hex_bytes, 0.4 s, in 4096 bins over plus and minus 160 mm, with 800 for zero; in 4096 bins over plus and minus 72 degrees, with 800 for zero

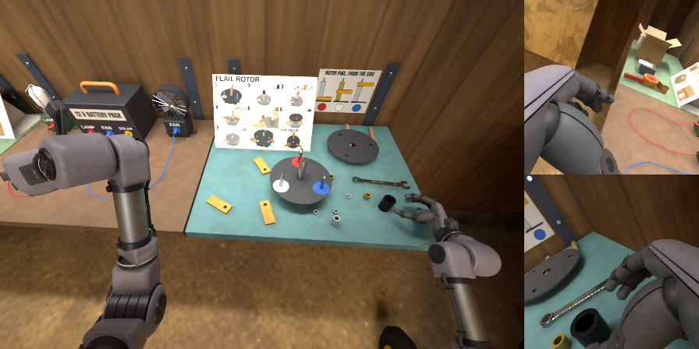R 462 608 394, -58 48 66, 75 0 66, 60, tips 15 10 125, 24 84 125, 5 84 125, -11 40 67, -27 37 60. L -434 326 328, -36 57 73, 90 0 44, 96, tips 15 12 123, 26 -105 124, 5 -106 125, -16 -106 122, -40 -102 103. Base. Head 4 49. Camera 671, 0 76 65, 100 0 0

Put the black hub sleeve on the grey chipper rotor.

7C07FA99880080080067E7FF81D8008017E48008007DD800800800800800800800800800800800800800000800800800800800800800800800800800800800800800800800800800800
